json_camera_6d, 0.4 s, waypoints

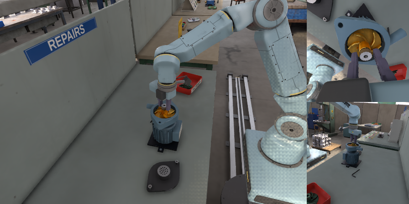R 54 19 730, 5 80 60, -69 -41 60, 32. Camera 648, -6 -79 -61
{"arm": {"position": [0.054, 0.019, 0.730], "rotation": [-0.727, 0.442, -0.526, -0.685, -0.410, 0.603], "gripper": 0.032}}

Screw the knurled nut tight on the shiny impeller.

{"arm": {"position": [0.058, 0.012, 0.738], "rotation": [0.036, 0.595, -0.803, -0.998, 0.059, -0.001], "gripper": 0.032}}
